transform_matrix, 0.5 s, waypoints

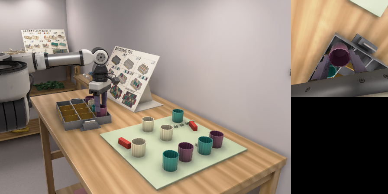R 621 305 69, 0 0 -100, -79 -61 0, 47. Base. Camera 218 -647 467, 53 79 -32, 84 -55 3
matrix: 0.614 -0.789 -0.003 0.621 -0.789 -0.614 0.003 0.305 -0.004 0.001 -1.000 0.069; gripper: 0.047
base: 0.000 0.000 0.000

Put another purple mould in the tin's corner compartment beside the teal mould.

matrix: 0.614 -0.789 -0.002 0.621 -0.789 -0.614 0.003 0.305 -0.004 0.000 -1.000 0.050; gripper: 0.058
